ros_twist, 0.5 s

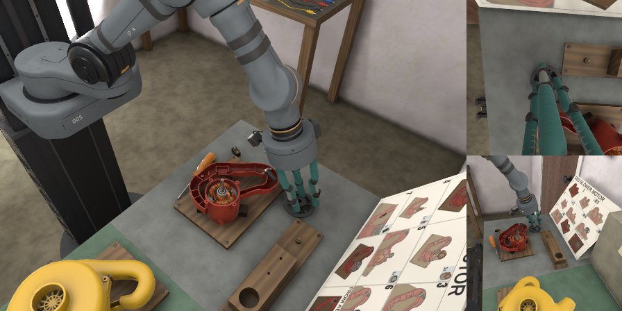R 657 198 29, 31 11 -94, 70 -69 16, 35. Camera 825 -267 670, -43 53 -73, 77 64 2

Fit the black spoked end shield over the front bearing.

twist: {linear: {x: -0.043, y: -0.050, z: 0.135}, angular: {x: 0.01, y: -0.03, z: -0.06}}
gripper: {position: 0.030}
